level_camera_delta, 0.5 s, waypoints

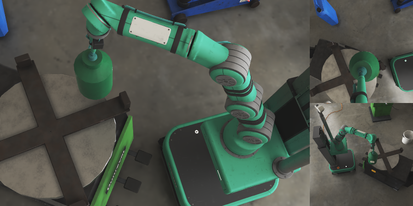R -100 1193 617, -14 99 9, 97 12 19, 0. Camera 2210, 9 93 35, 100 -10 0

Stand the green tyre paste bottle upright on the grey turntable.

R422530414500479501500
